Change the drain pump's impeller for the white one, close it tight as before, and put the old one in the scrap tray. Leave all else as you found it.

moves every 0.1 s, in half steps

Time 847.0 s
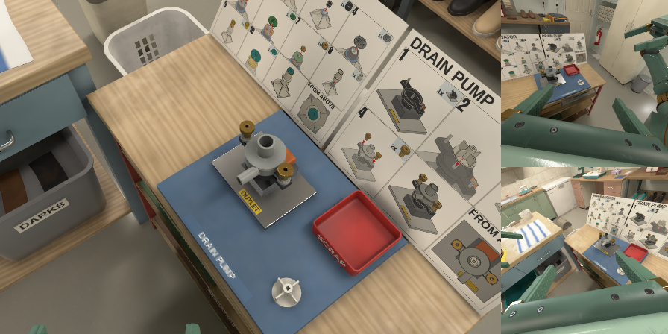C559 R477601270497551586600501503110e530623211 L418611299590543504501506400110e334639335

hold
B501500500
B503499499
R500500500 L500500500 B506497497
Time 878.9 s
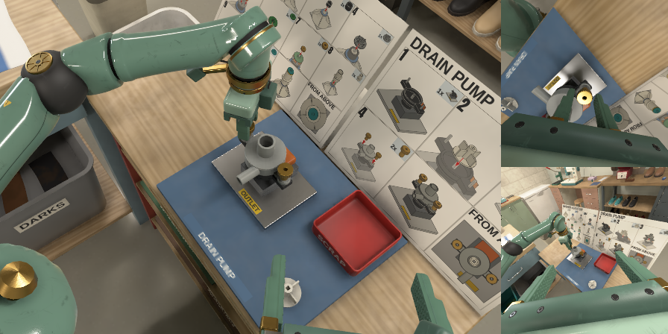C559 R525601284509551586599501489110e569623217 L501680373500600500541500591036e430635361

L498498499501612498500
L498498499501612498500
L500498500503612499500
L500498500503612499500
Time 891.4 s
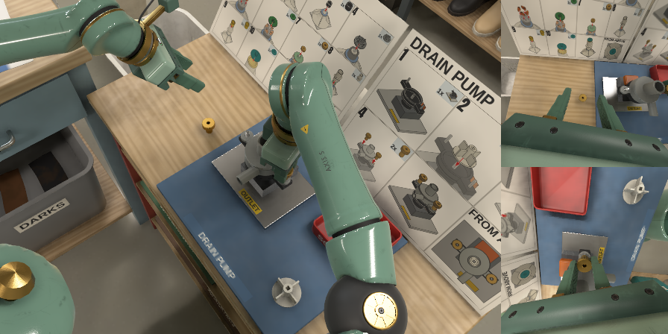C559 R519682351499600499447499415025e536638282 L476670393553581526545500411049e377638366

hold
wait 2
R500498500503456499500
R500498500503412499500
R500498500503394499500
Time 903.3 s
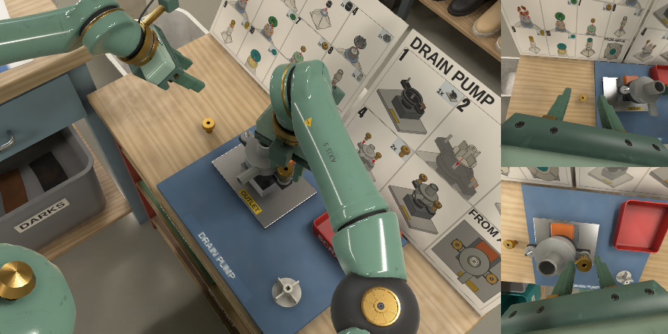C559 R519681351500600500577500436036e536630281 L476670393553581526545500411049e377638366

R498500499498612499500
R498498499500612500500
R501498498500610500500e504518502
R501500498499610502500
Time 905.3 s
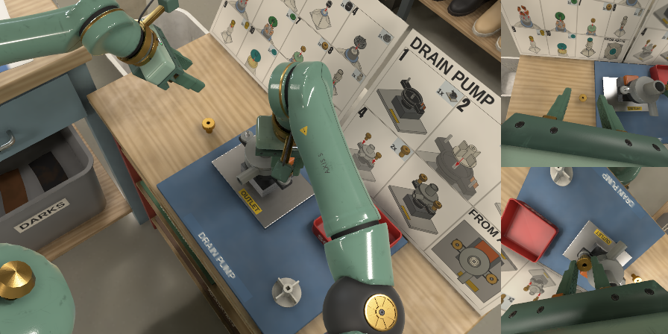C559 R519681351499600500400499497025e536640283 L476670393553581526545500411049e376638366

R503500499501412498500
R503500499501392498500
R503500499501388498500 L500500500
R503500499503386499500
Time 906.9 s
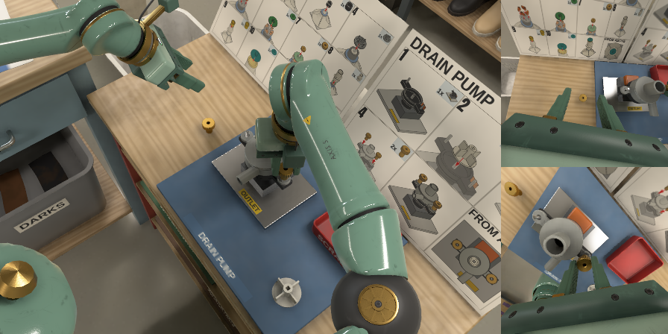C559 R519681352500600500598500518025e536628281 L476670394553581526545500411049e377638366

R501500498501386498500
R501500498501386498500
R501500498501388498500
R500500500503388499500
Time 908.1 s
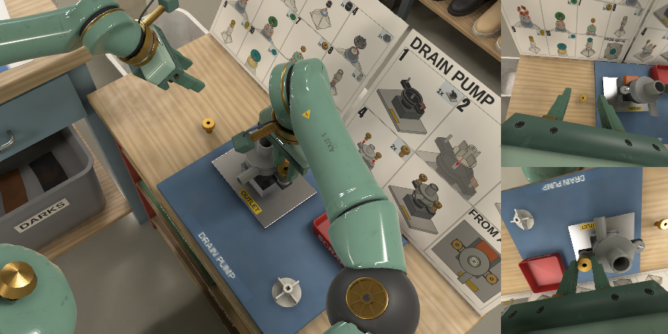C559 R519680352500600500436500577025e534623281 L476670394553581526545500411049e377638366

R501500498
hold
R501500498500500500515
R501500498500500500511
hold
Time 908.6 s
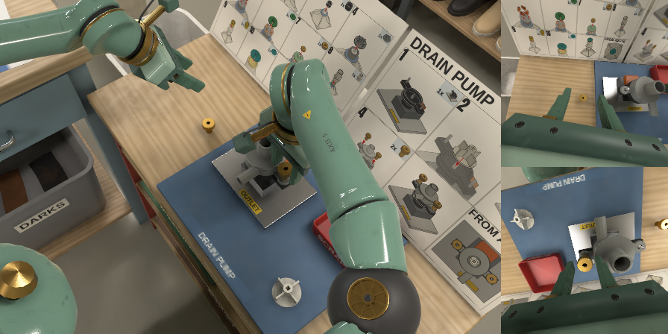C559 R519681351500600500436500577036e534623281 L476670394553581526545500411049e377638366

hold
R498498499500508500500
R498498499500548500500e504512500
R498498499500588500500
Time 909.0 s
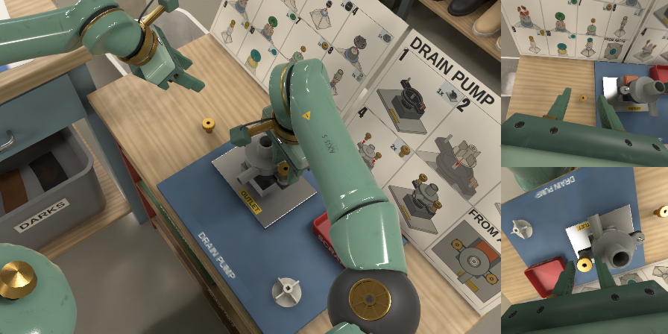C559 R519681351500600500457500590036e535624281 L476670394553581526545500411049e377638366

R501500498500608500500
R500500500500612500500
R498498499500612500500
R498498499500610500500
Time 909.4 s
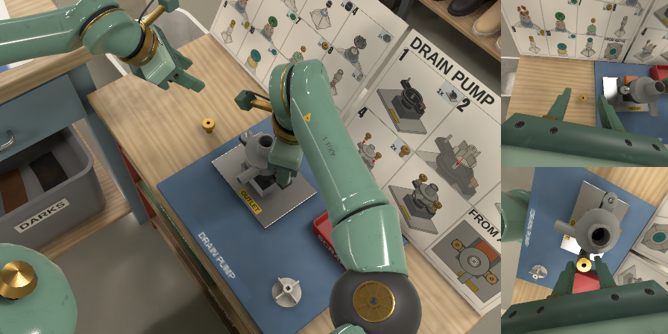C559 R519681352500600500537500593036e535625281 L476670394553581526545500411049e377638366

R499498497499612502500
R501498498499612502500
R500500500498610499500
R498500499498610499500
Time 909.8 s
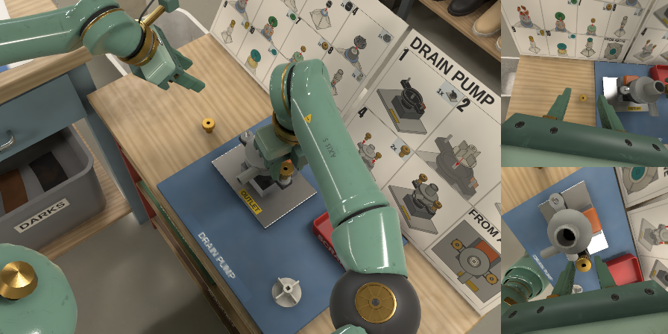C559 R519681352500600500594500535036e536627281 L476670394553581526545500411049e377638366

R498498499500612500500
R501498498500612500500
R501500498499612502500e504518502
R498500499499612502500
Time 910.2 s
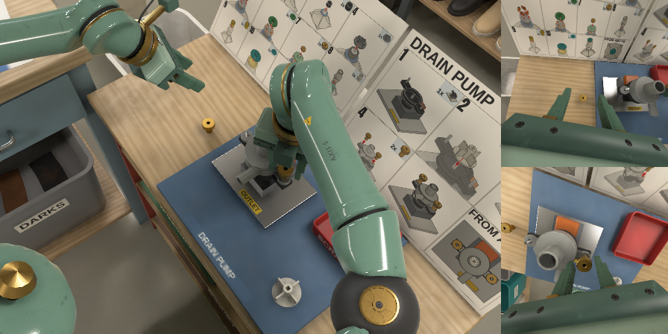C559 R519681352499600500589501454036e536629281 L476670394553581526545500411049e377638366

R501498498498612499500
R501498498498612499500
R498498499500612500500
R498500499500612500500
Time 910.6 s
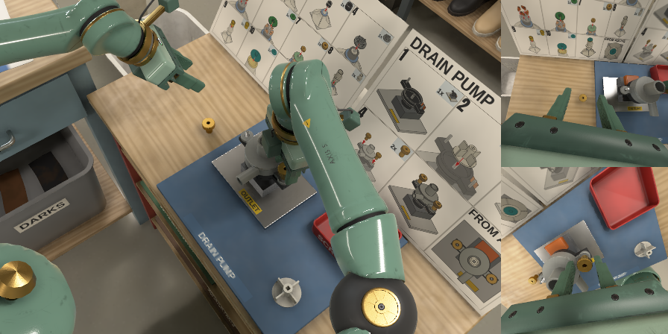C559 R519681352500600501525500403036e536632281 L476670394553581526545500411049e377638366

R501500498497610501500
R501498498497610501500
R498498499500612500500e501520503
R498498499500612500500
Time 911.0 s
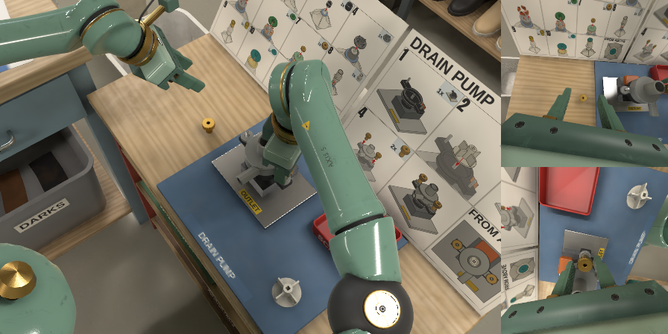C559 R519681352500600500445500416036e536635282 L476670394553581526545500411049e377638366

R501500498499612502500
R500498500499612502500
R498500499497610501500
R498500499498604499500
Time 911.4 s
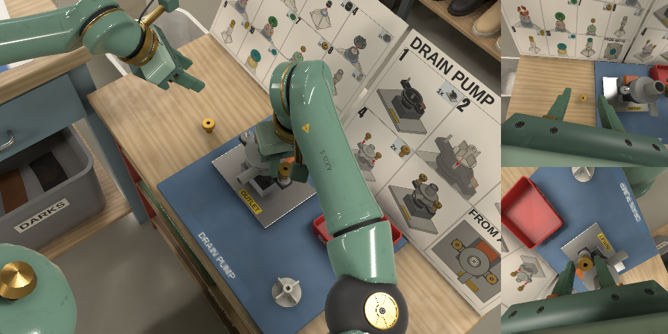C559 R519681352500600500401500484036e536638282 L476670394553581526545500411049e377638366

R499500497500566500500
R501498498500524500500
hold
R498498499500498500464
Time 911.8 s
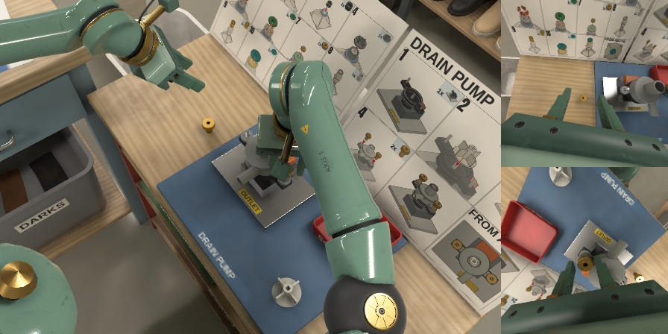C559 R519681352500600500400500504033e536639283 L476670394553581526545500411049e377638366

hold
hold
hold
R503498499500492500500
R503498499501454498500
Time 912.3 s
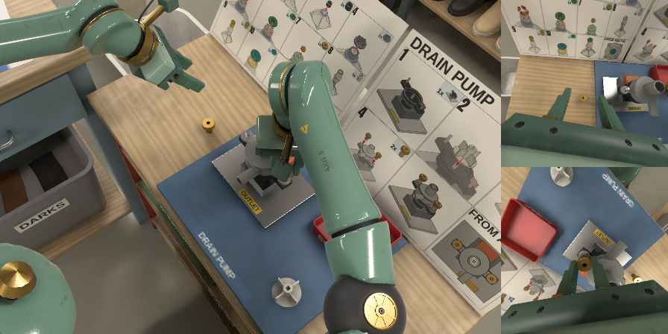C559 R519681352500600500400500497025e536639283 L476670394553581526545500411049e376638366

R503498499501412498500
R503498499503392499500
R503498499503388499500
R503500499501388498500e499490497
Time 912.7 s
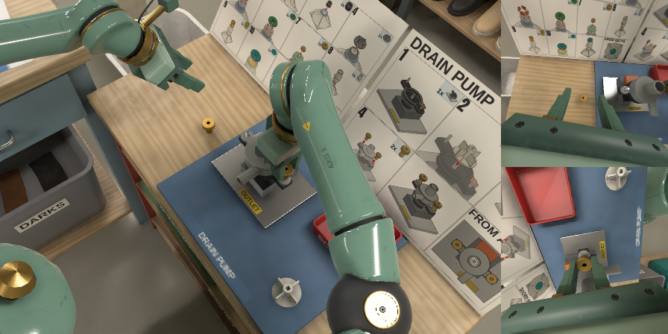C559 R519681352499600500432499427025e536636282 L476670394553581526545500411049e376638366

R503500499502386496500
R503500499503386497500
R503500499503388499500
R503500499503386499500
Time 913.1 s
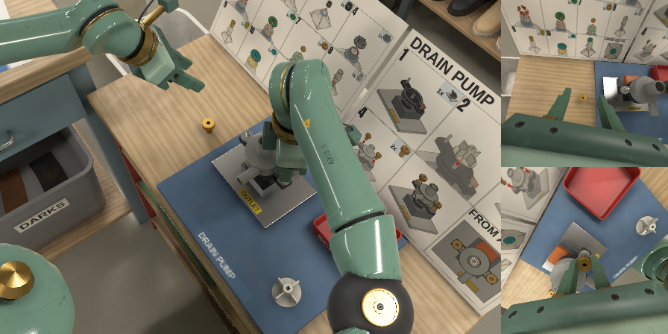C559 R519681351499600499508499400025e536633282 L476670394553581526545500411049e377638366

R503500499503386499500
R503500499503386499500
R503500499503388499500
R502500501503388499500
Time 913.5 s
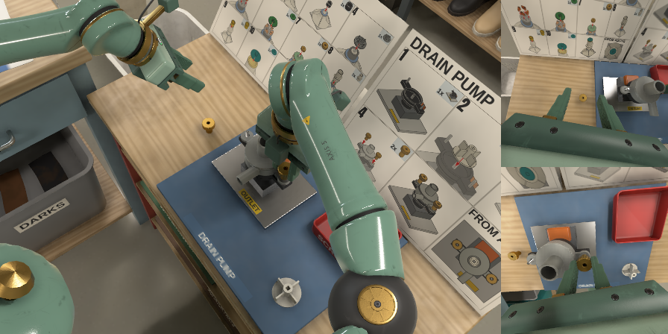C559 R519680351500600499579500439025e536630281 L476670394553581526545500411049e377638366

R502500501503386499500
R502500501503386499500
R503500499503386499500
R501500498503386499500e505500498
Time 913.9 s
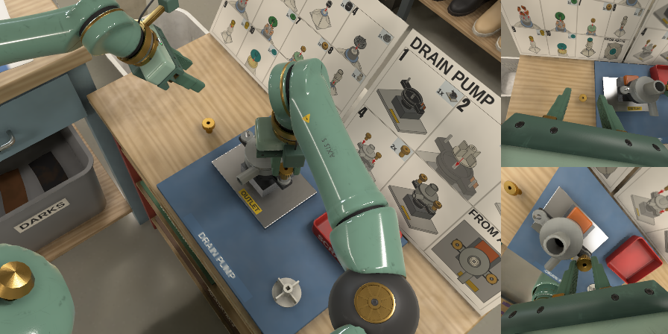C559 R519680351500600500598500518025e535627281 L476670394553581526545500411049e377638366

R500500500502388501500
R500500500502386501500
R500500500503386499500
R500500500503388499500
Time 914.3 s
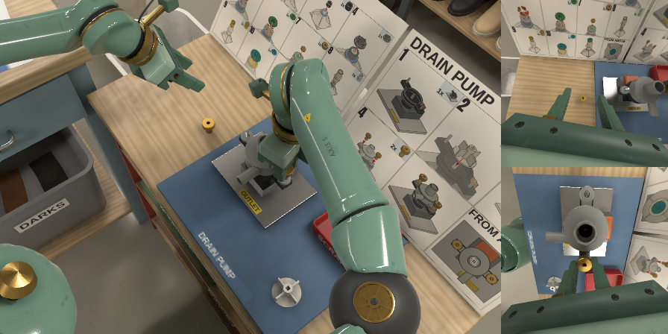C559 R519680351500600500552500585025e535626281 L476670394553581526545500411049e377638366

R500500500503388499500
R500500500503388499500
R500500500503388499500
R501500498503388499500
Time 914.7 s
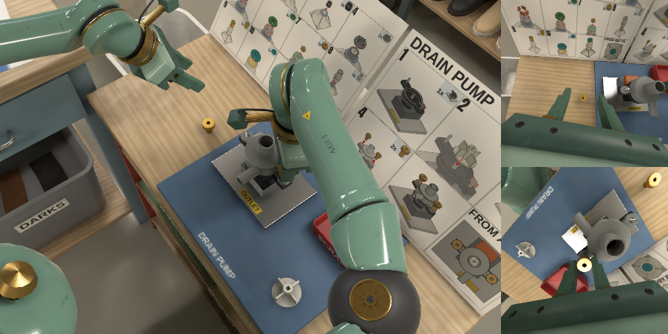C559 R519680352500600500472500596025e535624281 L476670394553581526545500411049e377639366

R501500498502396501500
R501500498500434500500
hold
hold
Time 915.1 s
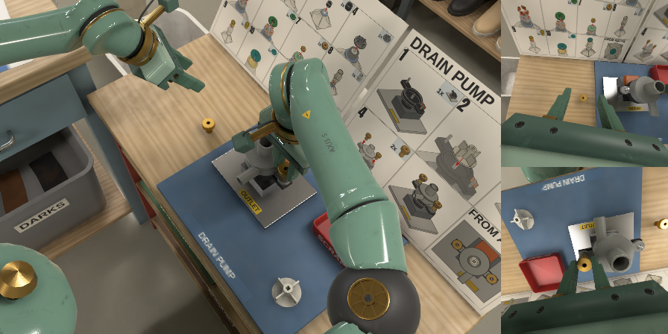C559 R519680352500600500437500577025e534623281 L476670394553581526545500411049e377639366

hold
R501500498500500500514
R501500498500500500511
hold
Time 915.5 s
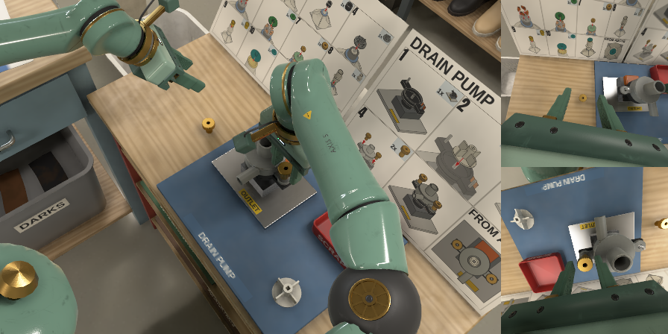C559 R519681351500600500437500577036e535623281 L476670394553581526545500411049e377639366

R498498499
R498498499500526500500
R498498499500570500500
R500498500500600500500
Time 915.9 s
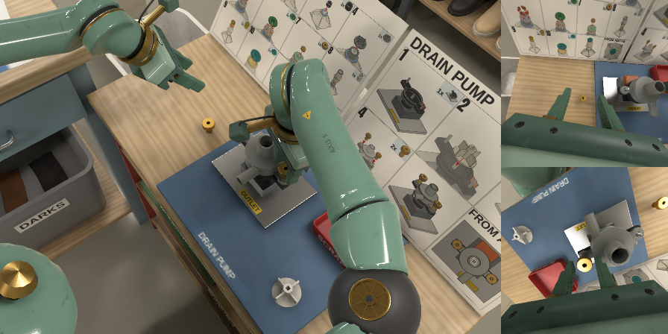C559 R519680352500600500466500594036e535623281 L476670394553581526545500411049e377638366

R500498500500610500500
R499498497500612500500
R499500497500612500500e506516501
R500500500499612502500
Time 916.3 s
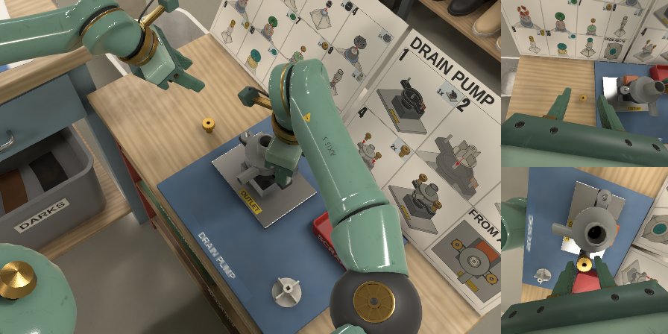C559 R519680351500600500547500588036e535625281 L476670394553581526545500411049e376638366

R500500500499610502500
R498498499498610499500
R499498497498612499500
R498498499500612500500
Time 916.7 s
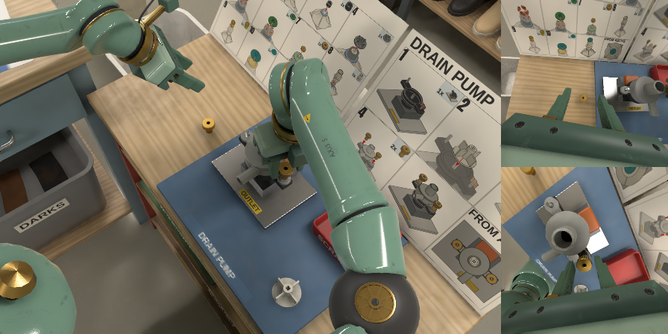C559 R519680352500600500597500525036e536627281 L476670394553581526545500411049e377638366

R501498498500612500500
R499500497500612500500
R498500499500612500500
R500500500499612502500
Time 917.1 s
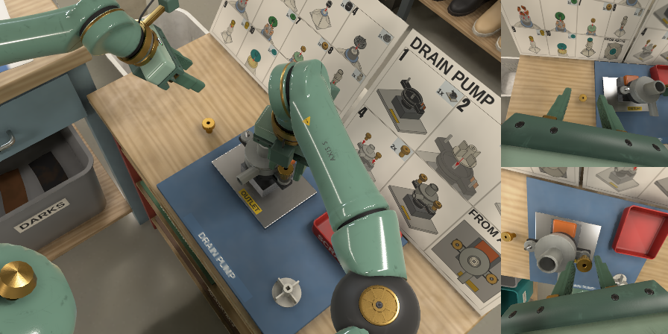C559 R519681352500600500583500445036e536629281 L476670394553581526545500411049e377638366

R500498500499612502500
R501498498498612499500e499514502
R499498497498612499500
R498498499499610502500
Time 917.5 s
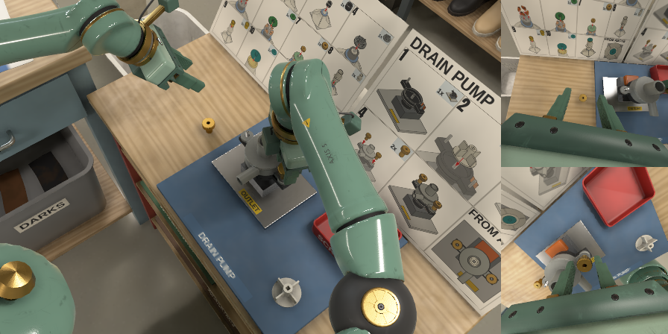C559 R519680352500600500515500401036e536632282 L476670394553581526545500411049e377638366

R498500499499610502500
R501500498498612499500
R499498497498612499500
R498498499499610502500
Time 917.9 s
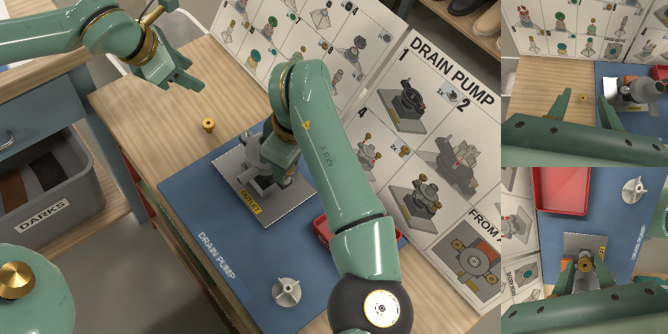C559 R519680351500600500437500423036e536634282 L476670394553581526545500411049e377638366

R498500499499612502500e498522504
R500500500498612499500
R500500500498610499500
R501498498500586500500
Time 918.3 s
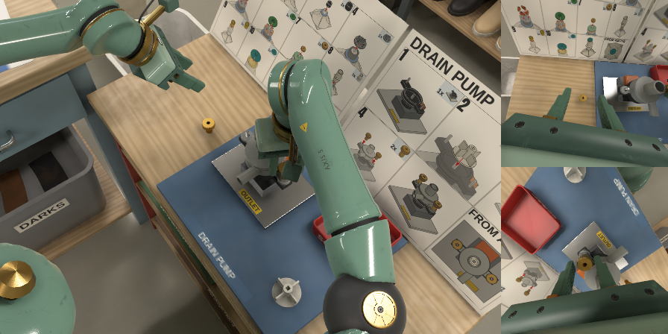C559 R519680352500600500400500493036e536638283 L476670394553581526545500411049e377638366

R501498498500542500500
hold
hold
R499500497500500500464
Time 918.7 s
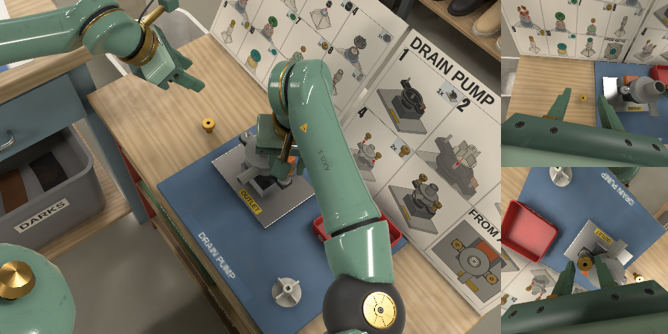C559 R519680352500600500400500503036e536639283 L476670394553581526545500411049e377638366

hold
hold
hold
R502498501502474501500
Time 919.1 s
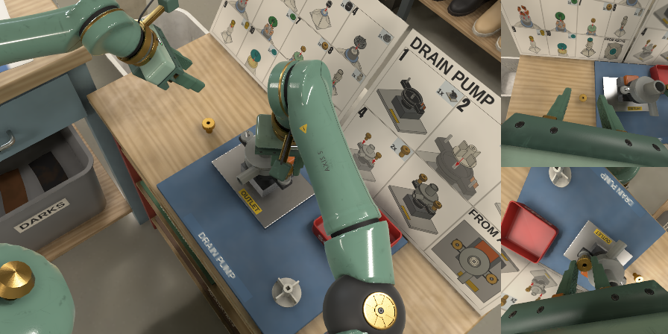C559 R519681351500600500400500502025e536639283 L476670394553581526545500411049e376638366

R502498501502430501500
R503498499503398499500
R501496498503388499500
R501496498501388498500
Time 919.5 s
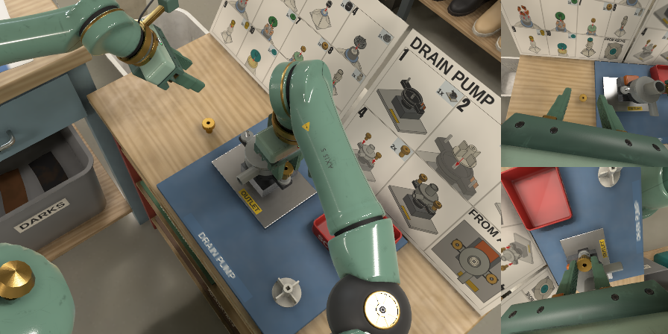C559 R519680352499600500424499434025e536636282 L476670394553581526545500411049e376638366

R500496500501386498500
R500496500503388499500
R503496499503386499500e501490498
R503496499503386497500
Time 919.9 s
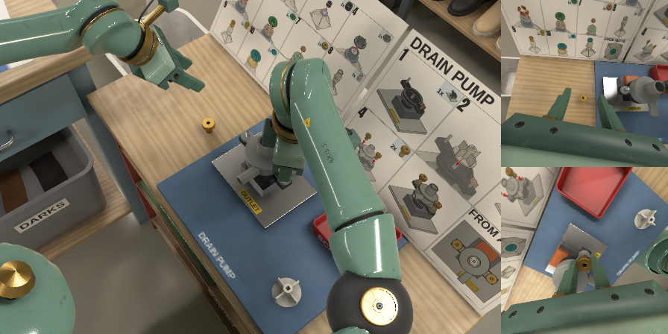C559 R519680351499600499498499400025e536633282 L476670394553581526545500411049e376638366

R500496500505386498500
R500494500503388499500
R500494500503388499500
R500494500503388499500
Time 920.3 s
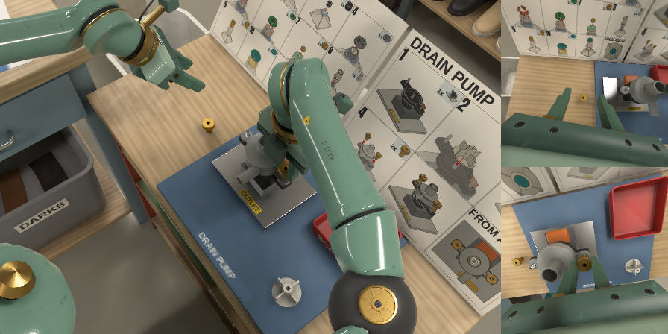C559 R519680351500600499573500432025e536630282 L476670394553581526545500411049e377638366

R501494498503388499500
R500494500503388499500
R500494500502388501500
R500494500502388501500
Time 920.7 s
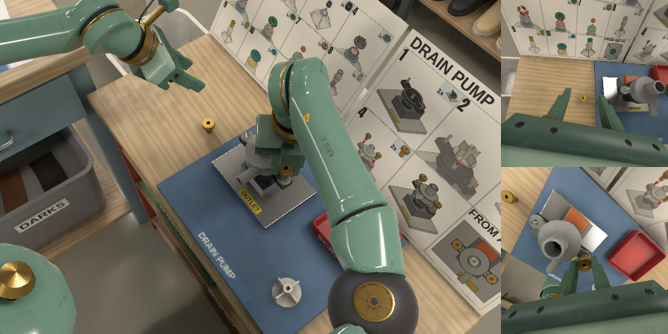C559 R519680351500600499600500508025e535627281 L476670394553581526545500411049e377638366

R500492500502388501500
R500492500502388501500
R500492500504388502500
R500492500504388502500e503496497
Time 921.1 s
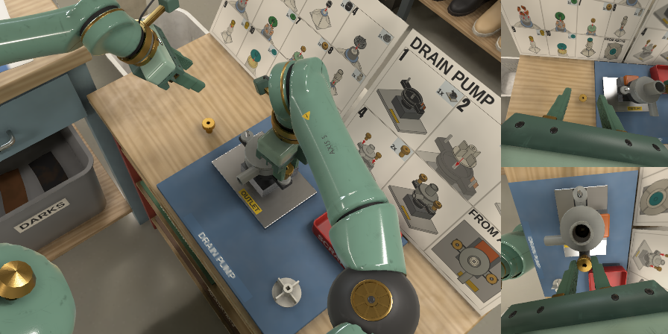C559 R519680352500600500560500580025e535625281 L476670394553581526545500411049e377638366

R500492500502388501500e501498498
R500492500503388499500
R501492498503388499500
R499496497502390501500
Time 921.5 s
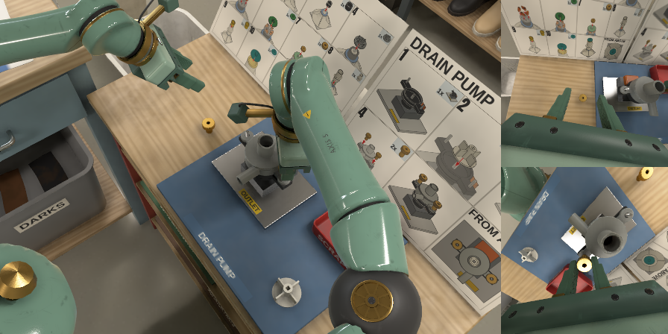C559 R519679352500600500482500598025e535624281 L476670394553581526545500411049e377638366

R498498499500388500500
R500498500501412498500
R498498499500458500500
R501498498500490500500
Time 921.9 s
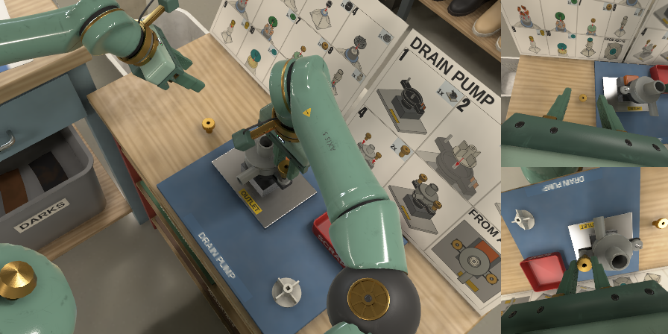C559 R519679352500600500437500577025e534623281 L476670394553581526545500411049e377638366

hold
hold
R499480497
R499462493500502500500
R499466467500512500500
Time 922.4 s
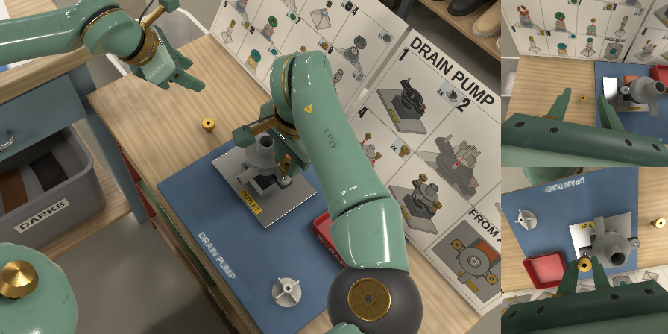C559 R519675351500600500437500578025e534620280 L476670394553581526545500411049e377638366

R500482436500526500500
R502504416500538500500
R502526411497546501500
R501558428497550501500
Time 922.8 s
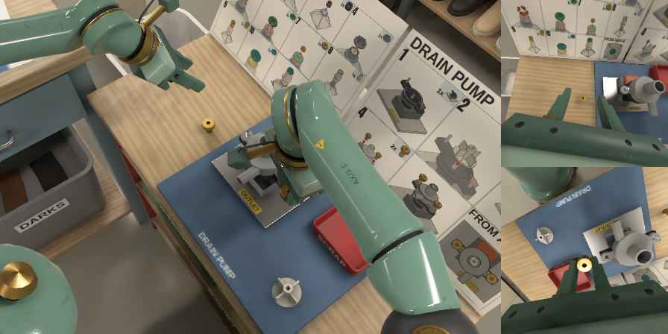C559 R520676336500600501459500591025e547619269 L476670393553581526545500411049e377638366

R499582452499548502500
R499596467499544502500
R500592476500540500500e521564492
R499572482500532500500e512552497
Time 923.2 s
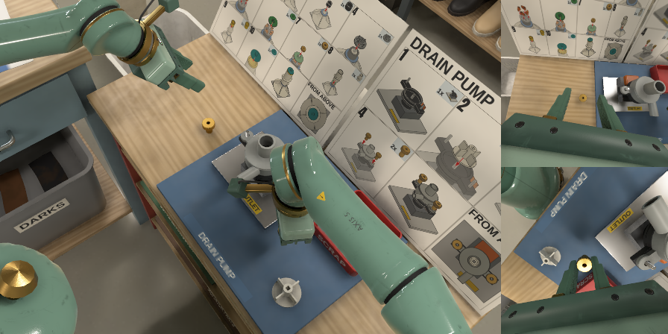C559 R520695328500600500491500600025e554631265 L476670394553581526545500411049e376638366

R499550488500522500500e508538497
R500536496
R501526498500504500500
R499512497
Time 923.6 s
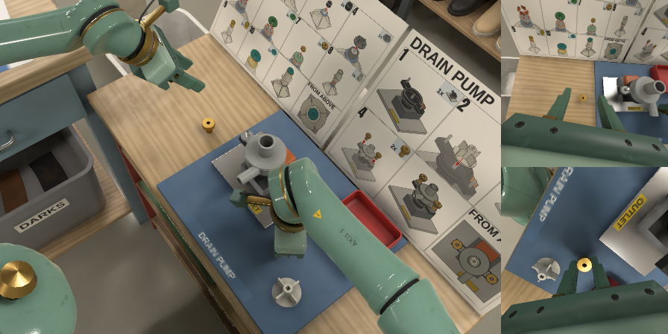C559 R519704326500600500502500600025e555637264 L476670394553581526545500411049e377638366

hold
hold
R499502497
R499500497500498500514
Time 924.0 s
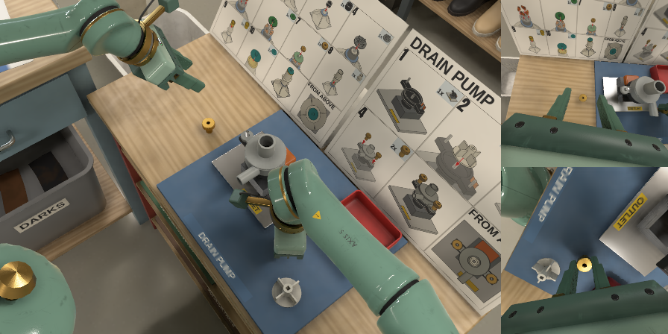C559 R519704326500600500502500600026e555637264 L476670394553581526545500411049e377638366

R499500497500498500511
hold
hold
R500494500
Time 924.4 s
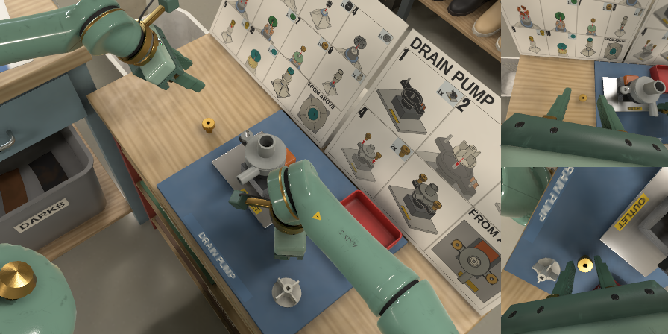C559 R519704326500600500501500600036e555637264 L476670394553581526545500411049e377638366

R500476500
R499458497500504500500 L502498496502500501505
R503448497506520501504 L513496480
R508446497514538502500 L529496458500500500503
